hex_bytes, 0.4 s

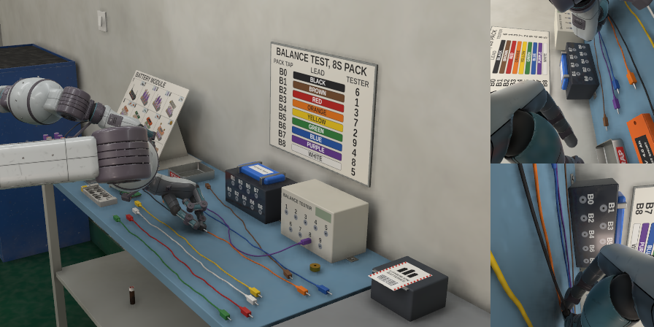R -129 737 1659, 50 59 -63, 83 -11 55, 0, tips 18 49 152, 32 71 157, 9 55 82. L -305 611 1965, 46 62 64, -85 9 52, 5, tips 21 -40 153, 24 -76 155, 8 -55 93. Base. Camera 763, 0 32 95, 100 0 0

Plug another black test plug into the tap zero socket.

4716959B380A8047FEFFF80080080080280D80B80080E7DF8677677B571D7F0756F488008008008008008008008008008008007FD
